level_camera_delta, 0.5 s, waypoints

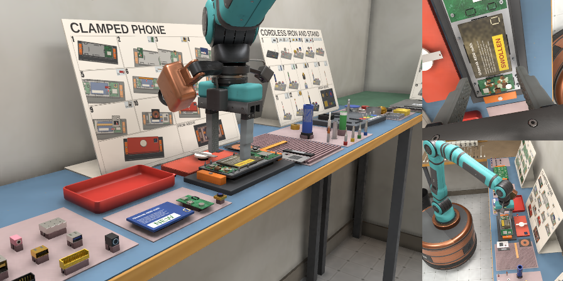R 31 190 703, -1 100 0, 76 0 -65, 63. Camera 248, 0 24 97, 100 1 0

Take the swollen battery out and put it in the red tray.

R500521500500500499500
